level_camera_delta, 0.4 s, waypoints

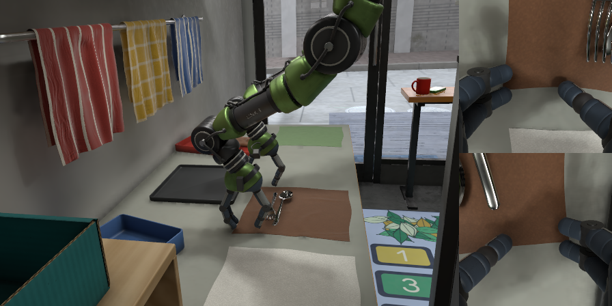R 75 486 1117, 0 100 0, -97 0 23, 42, tips 0 -30 146, 12 29 147, -12 29 147. L 9 486 875, 0 100 0, 97 0 -23, 42, tips 0 30 146, 12 -29 147, -12 -29 147. Base. Camera 515, -2 33 94, 100 6 0

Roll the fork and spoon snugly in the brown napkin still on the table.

R501512501500500500501t500501500i500500500m500500500 L501513501500500500501t500499500i500500500m500500500 B500500500
